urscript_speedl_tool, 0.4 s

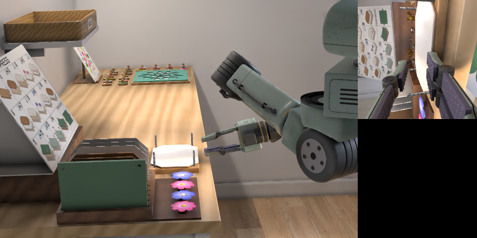R 70 540 1665, -98 21 0, 21 98 1, 28. Base. Camera 587, -1 27 96, 100 3 0

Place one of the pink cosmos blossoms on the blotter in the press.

speedl(in_tool([-0.169, -0.042, 0.036, -0.84, 0.14, -0.10]), a=5)
rq_move(110)
set_base([0.000, 0.000, 0.000])
